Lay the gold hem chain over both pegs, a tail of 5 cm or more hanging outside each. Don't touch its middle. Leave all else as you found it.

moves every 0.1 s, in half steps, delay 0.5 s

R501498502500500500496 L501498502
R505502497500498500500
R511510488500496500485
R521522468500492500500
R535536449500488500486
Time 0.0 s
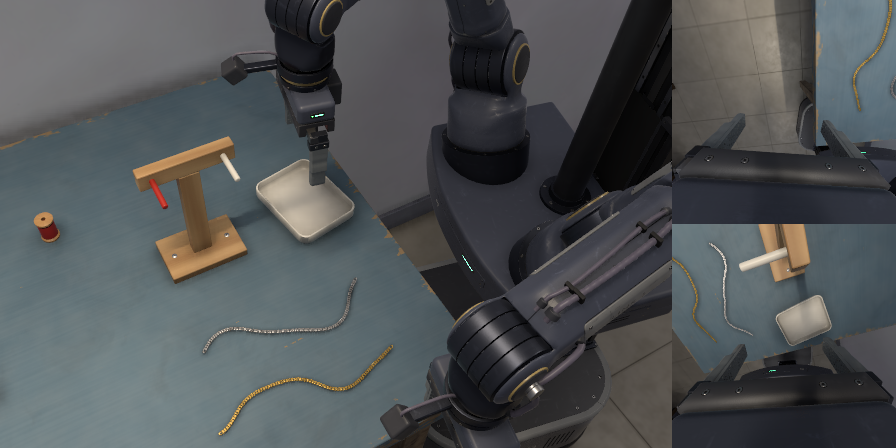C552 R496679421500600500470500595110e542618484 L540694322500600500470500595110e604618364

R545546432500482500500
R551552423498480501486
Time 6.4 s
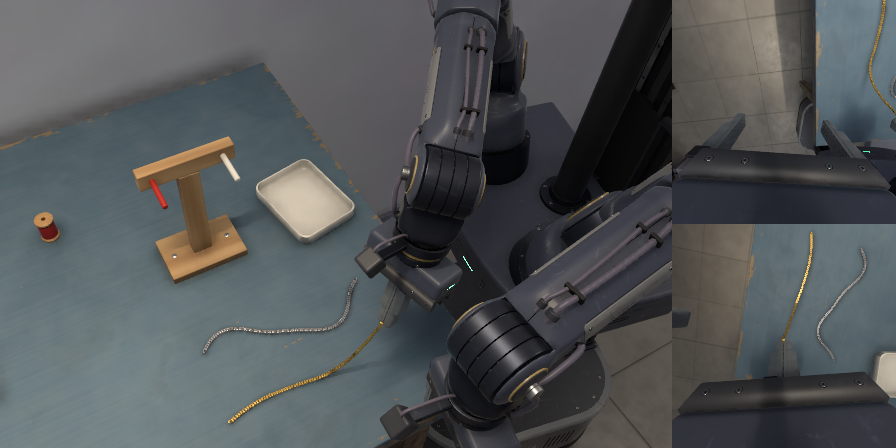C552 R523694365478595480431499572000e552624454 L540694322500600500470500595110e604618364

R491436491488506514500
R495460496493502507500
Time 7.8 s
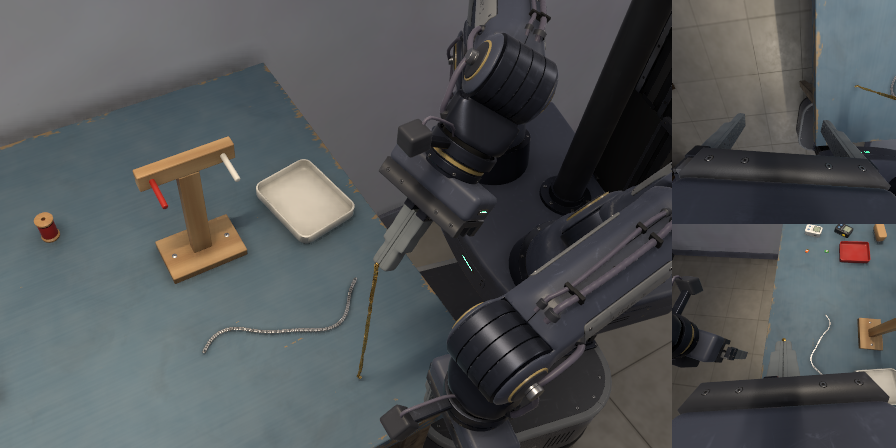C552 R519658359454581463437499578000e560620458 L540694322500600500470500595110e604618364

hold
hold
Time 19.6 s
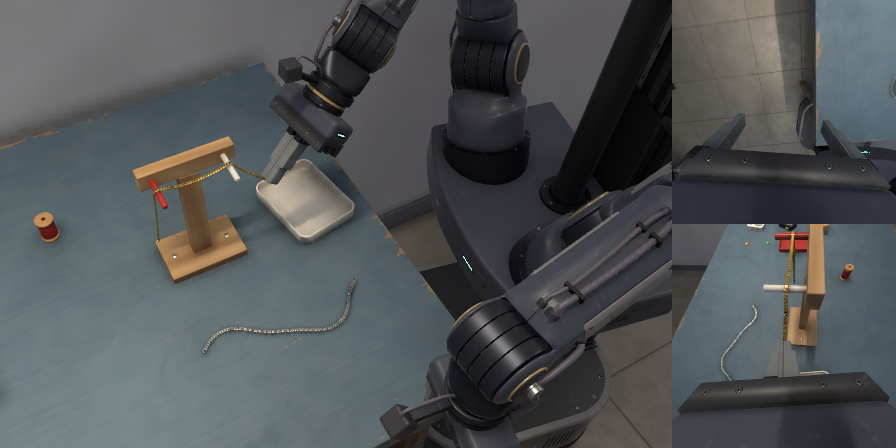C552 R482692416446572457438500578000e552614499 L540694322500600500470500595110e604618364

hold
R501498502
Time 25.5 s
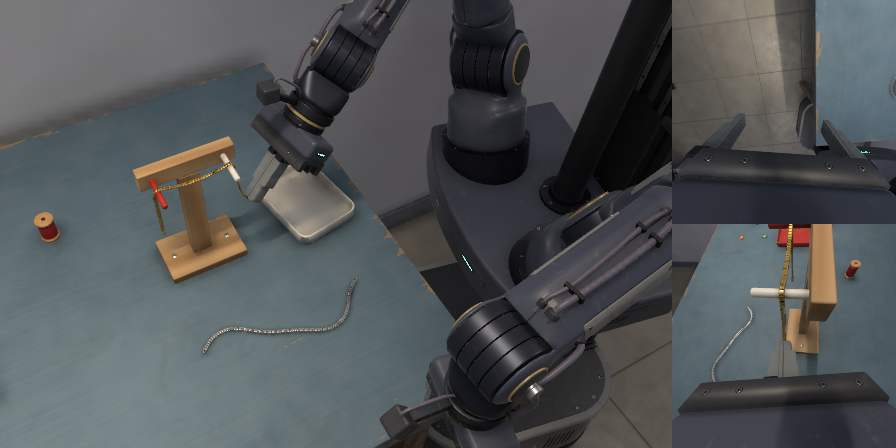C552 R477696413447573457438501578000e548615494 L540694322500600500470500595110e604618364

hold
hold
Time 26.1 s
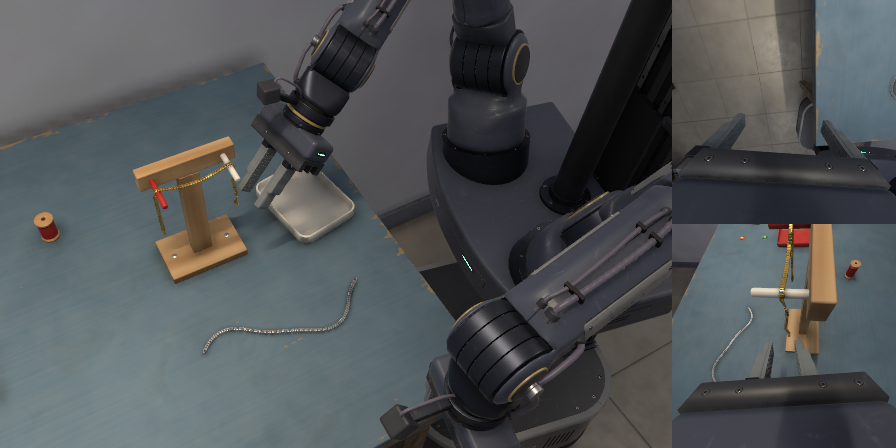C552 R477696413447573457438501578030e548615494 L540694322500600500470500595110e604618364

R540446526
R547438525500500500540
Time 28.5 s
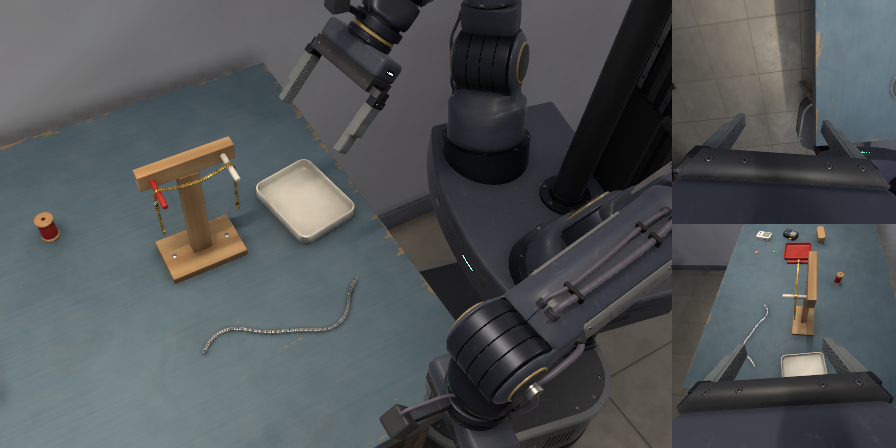C552 R498668422447573457438500578110e563615517 L540694322500600500470500595110e604618364

hold
hold
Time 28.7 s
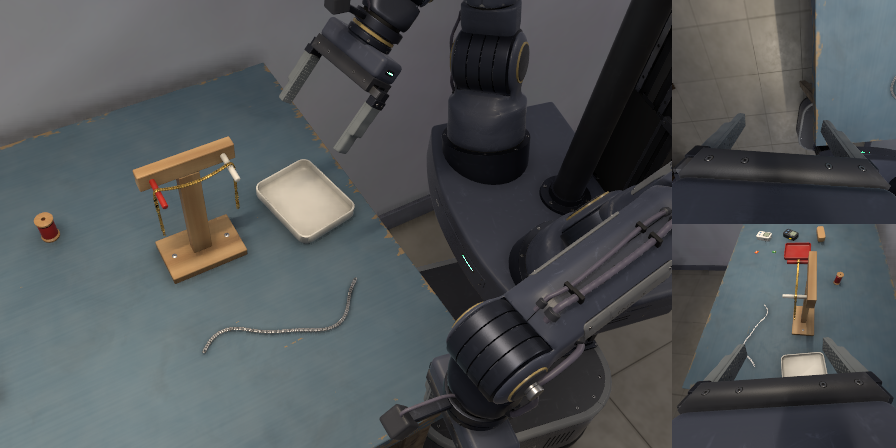C552 R498668422447573457438500578110e563615517 L540694322500600500470500595110e604618364

hold
hold
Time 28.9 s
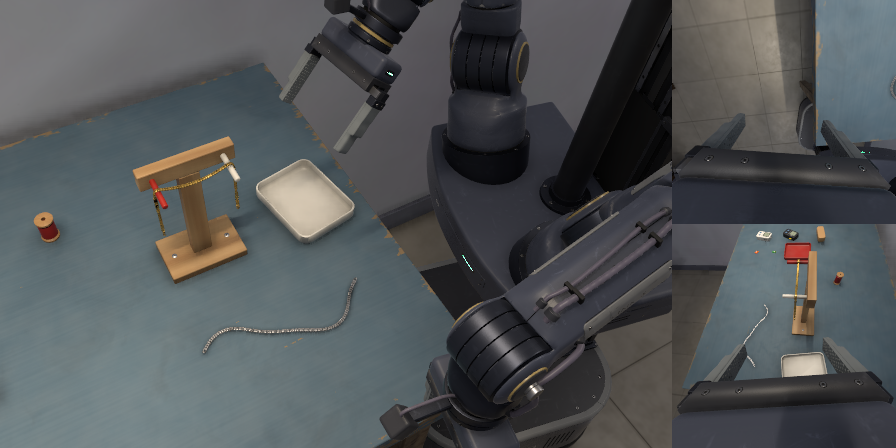C552 R498668422447573457438500578110e563615517 L540694322500600500470500595110e604618364

hold
hold
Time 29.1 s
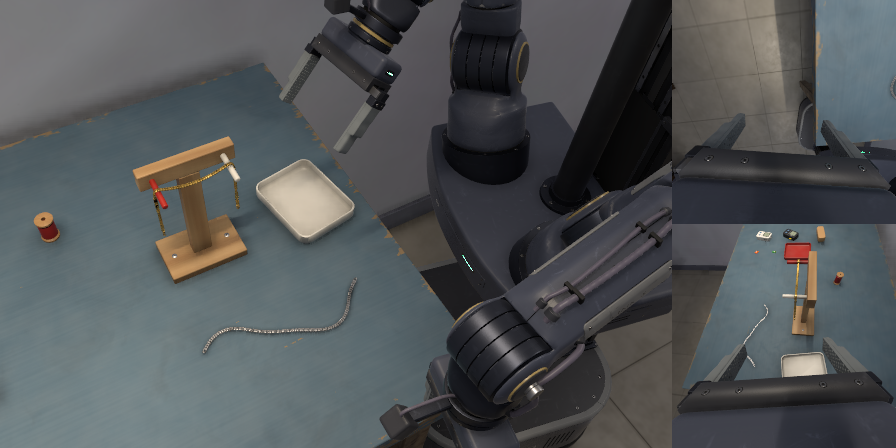C552 R498668422447573457438500578110e563615517 L540694322500600500470500595110e604618364

done
